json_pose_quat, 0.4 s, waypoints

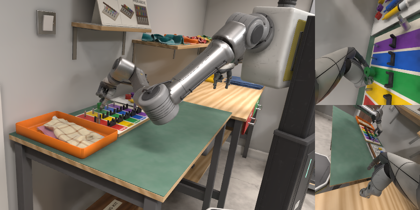R 408 -222 130, 0 0 -100, 34 94 0, 47, tips 12 8 134, 16 94 136, 7 47 81, -11 43 71. L 605 443 48, 15 35 -93, -92 39 0, 17, tips 15 -28 134, 17 -74 136, 7 -49 67, -11 -47 60. Base. Camera -400 1083 434, 68 -68 -29, -68 -73 11
{"right": {"position": [0.408, -0.222, 0.130], "rotation": [0.002, -0.171, -0.985, 0.000], "gripper": 0.047, "thumb": [0.012, 0.008, 0.134], "index": [0.016, 0.094, 0.136], "middle": [0.007, 0.047, 0.081], "ring": [-0.011, 0.043, 0.071]}, "left": {"position": [0.605, 0.443, 0.048], "rotation": [0.161, -0.543, 0.818, 0.105], "gripper": 0.017, "thumb": [0.015, -0.028, 0.134], "index": [0.017, -0.074, 0.136], "middle": [0.007, -0.049, 0.067], "ring": [-0.011, -0.047, 0.060]}, "base": [0.000, 0.000, 0.000]}

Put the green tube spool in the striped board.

{"right": {"index": [0.016, 0.093, 0.136], "middle": [0.007, 0.047, 0.080], "ring": [-0.011, 0.043, 0.072]}, "left": {"position": [0.605, 0.442, 0.038], "rotation": [0.162, -0.543, 0.817, 0.105], "gripper": 0.002, "thumb": [0.015, -0.041, 0.131], "index": [0.018, -0.060, 0.132], "middle": [0.007, -0.048, 0.068], "ring": [-0.011, -0.046, 0.061]}}
